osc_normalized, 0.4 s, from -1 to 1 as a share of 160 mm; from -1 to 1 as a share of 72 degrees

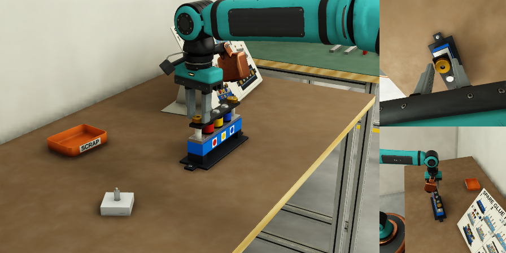R 545 -207 126, 0 0 -100, 91 -42 0, 35. Camera 205 878 573, 29 -87 -39, -95 -31 -1

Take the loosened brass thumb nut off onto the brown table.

[-0.001, 0.001, -0.003, -0.002, -0.003, -0.645, 0.37]
